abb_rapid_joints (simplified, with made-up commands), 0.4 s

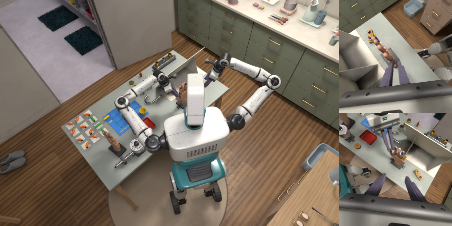R joints 126 62 -94 115 -63 83 1, 413 -192 310, 24 33 -91, 82 -57 0, 70. L joints 101 26 -94 90 -68 69 -31, 481 -7 176, -1 -42 -91, -100 4 -1, 17. Torso joints 380. Base. Camera -557 227 1526, 55 -9 -83, -26 -96 -7
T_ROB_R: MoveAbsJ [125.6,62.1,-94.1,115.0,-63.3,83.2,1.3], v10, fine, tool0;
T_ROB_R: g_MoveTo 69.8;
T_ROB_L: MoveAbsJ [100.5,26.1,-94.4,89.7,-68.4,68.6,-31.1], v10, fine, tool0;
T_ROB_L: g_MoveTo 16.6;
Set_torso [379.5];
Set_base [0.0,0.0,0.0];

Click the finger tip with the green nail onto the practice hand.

T_ROB_R: MoveAbsJ [125.5,61.9,-94.2,114.6,-63.2,83.3,1.1], v10, fine, tool0;
T_ROB_L: MoveAbsJ [99.6,25.6,-95.2,89.4,-68.9,68.3,-31.2], v30, fine, tool0;
T_ROB_L: g_MoveTo 0.0;
Set_torso [378.7];
Set_base [-0.1,0.0,0.0];
